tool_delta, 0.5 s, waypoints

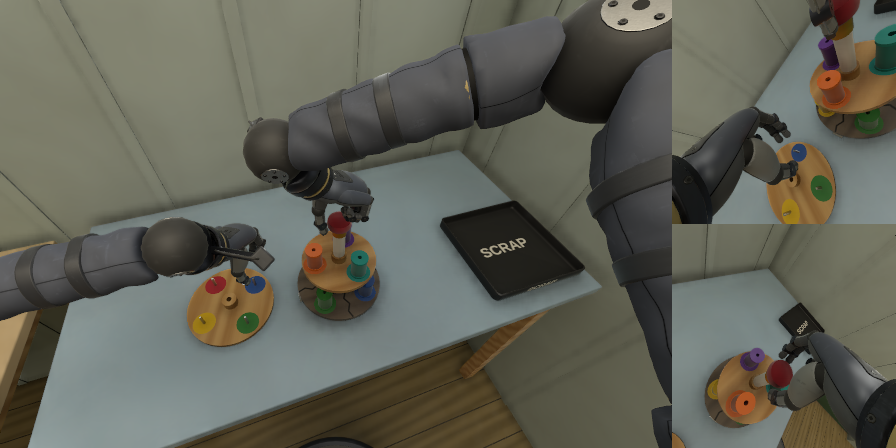R 7 398 367, 0 100 0, 83 0 55, 51, tips 15 13 125, 24 80 125, 7 79 125, -10 40 66, -22 39 59. L -164 489 326, 0 100 0, -17 0 -98, 38, tips 15 -20 124, 24 -73 125, 6 -73 125, -10 -40 66, -22 -39 60. Base. Head 0 48. Camera 630, 0 74 67, 100 0 0

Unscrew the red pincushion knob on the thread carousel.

R500500501500499589500t500500500i500500500r500500500l501500499 L501499500500500500499t500500500i500500500m500500500r500500500l501500500 B500500500
